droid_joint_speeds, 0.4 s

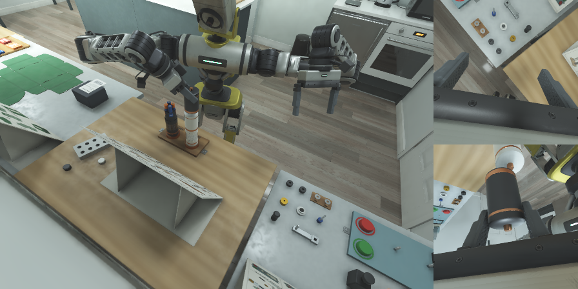R joints 105 35 -78 99 136 -85 -52, 347 -25 292, -33 52 -79, -84 -54 -1, 51. L joints 134 85 -89 127 -85 110 -121, 337 373 303, 45 16 -88, 34 -94 0, 110. Torso joints 379. Base. Camera 901 140 704, -65 -7 -75, -19 98 7

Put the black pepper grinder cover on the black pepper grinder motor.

[-0.12, 0.53, 0.18, 0.31, 0.27, -0.56, -0.57, 0.61, 0.00, 0.00, 0.00, 0.00, 0.00, 0.00, 0.00, 0.00, -0.001, 0.000, 0.000, 0.000]
